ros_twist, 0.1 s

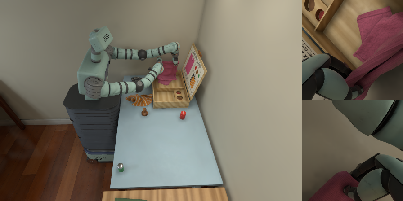R 540 325 176, 13 68 -73, 14 71 69, 2, tips 12 35 102, 18 48 105, 4 51 104. L 684 331 175, 12 74 -66, -23 67 71, 4, tips 14 -33 103, 17 -49 104, 4 -50 104. Base. Camera 416 -1069 1042, 3 72 -70, 100 -2 2

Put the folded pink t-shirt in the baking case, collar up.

right_twist: {linear: {x: -0.004, y: -0.053, z: -0.014}, angular: {x: -0.08, y: -0.02, z: 0.00}}
right_gripper: {position: 0.000}
right_thumb: {thumb_x: 0.000, thumb_y: 0.000, thumb_z: 0.000}
right_index: {index_x: 0.000, index_y: 0.000, index_z: 0.000}
right_middle: {middle_x: 0.000, middle_y: 0.000, middle_z: 0.000}
left_twist: {linear: {x: -0.003, y: -0.052, z: -0.013}, angular: {x: -0.18, y: -0.03, z: -0.03}}
left_gripper: {position: 0.000}
left_thumb: {thumb_x: 0.000, thumb_y: 0.000, thumb_z: 0.000}
left_index: {index_x: 0.000, index_y: 0.000, index_z: 0.000}
left_middle: {middle_x: 0.000, middle_y: 0.000, middle_z: 0.000}
cmd_vel: {linear: {x: 0.000, y: 0.000}, angular: {z: 0.00}}
